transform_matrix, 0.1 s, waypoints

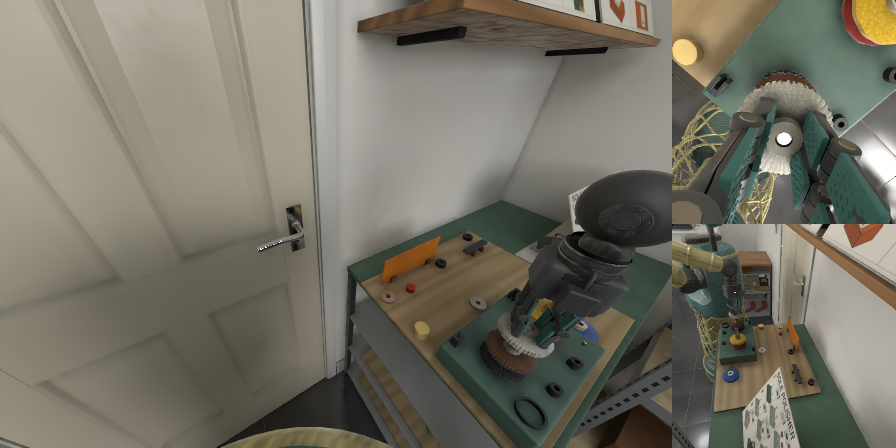R 495 -116 203, 1 0 -100, 1 -100 0, 23. Camera 125 47 562, 70 45 -56, 54 -84 0
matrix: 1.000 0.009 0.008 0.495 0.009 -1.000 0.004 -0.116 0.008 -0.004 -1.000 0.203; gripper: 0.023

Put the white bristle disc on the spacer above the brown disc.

matrix: 0.997 -0.074 0.009 0.495 -0.074 -0.997 0.003 -0.116 0.008 -0.003 -1.000 0.186; gripper: 0.000
